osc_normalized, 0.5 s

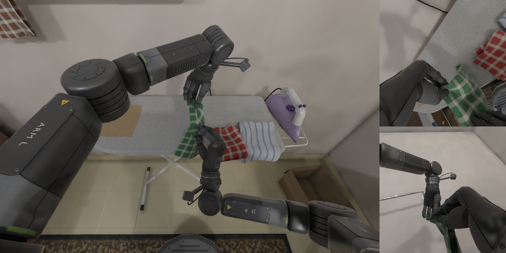R 426 -31 1065, 89 44 12, 18 -59 78, 0, tips 16 39 125, 21 52 126, 3 48 126, -13 47 122, -27 49 109. L 532 -25 1079, -41 27 -87, -91 -6 41, 0, tips 15 -39 124, 22 -52 126, 4 -54 125, -12 -47 122, -28 -51 109. Base. Head 0 49. Camera 71 -1 1484, 66 0 -75, 0 -100 0

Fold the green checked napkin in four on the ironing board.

[-0.003, -0.057, -0.048, 0.000, 0.000, 0.000, 1.00, 0.000, 0.000, 0.000, 0.000, 0.000, 0.000, 0.000, 0.000, 0.000, 0.000, 0.000, 0.000, 0.000, 0.000, 0.000, 0.005, -0.059, -0.048, -0.017, -0.006, 0.000, 1.00, 0.000, 0.000, 0.000, 0.000, 0.000, 0.000, 0.000, 0.000, 0.000, 0.000, 0.000, 0.000, 0.000, 0.000, 0.000, 0.000, 0.000, 0.000, 0.000, 0.000]
